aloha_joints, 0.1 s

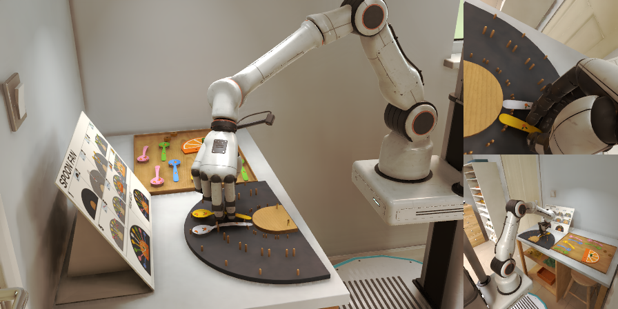R joints -10 26 95 29 57 -104, 635 230 39, 0 -1 -100, 31 95 -1, 7, tips 21 52 176, 34 80 178, 9 80 177, -15 61 80, -31 59 73. Torso joints 387. Base. Camera 732 1252 627, -10 -91 -39, -99 12 -2
[-0.176, 0.449, 1.662, 0.502, 0.999, -1.819, 0.05, 0.021, 0.052, 0.176, 0.034, 0.080, 0.178, 0.009, 0.080, 0.177, -0.015, 0.061, 0.080, -0.031, 0.059, 0.073, 0.387, 0.000, 0.000, 0.000]

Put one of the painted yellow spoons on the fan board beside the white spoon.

[-0.176, 0.452, 1.666, 0.510, 0.992, -1.824, 0.00, 0.021, 0.060, 0.174, 0.033, 0.075, 0.176, 0.008, 0.076, 0.175, -0.015, 0.062, 0.079, -0.030, 0.059, 0.073, 0.387, 0.000, 0.000, 0.000]
